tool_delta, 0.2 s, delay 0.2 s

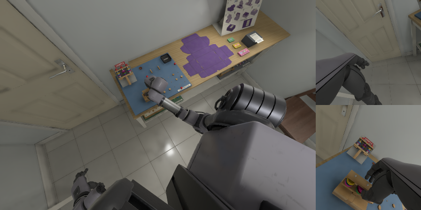R -57 738 376, 0 100 0, -53 0 85, 30, tips 15 24 124, 22 69 125, 5 69 126, -11 40 66, -27 38 60. L -347 695 -182, 0 100 0, 86 0 -51, 96, tips 15 12 123, 26 -105 124, 5 -106 125, -16 -106 122, -40 -102 103. Base. Camera 1710, 0 95 32, 100 0 0

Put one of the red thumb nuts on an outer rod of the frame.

R489529475500500499501t500500501i501500500m500500500r500500500l500499499 B500500500
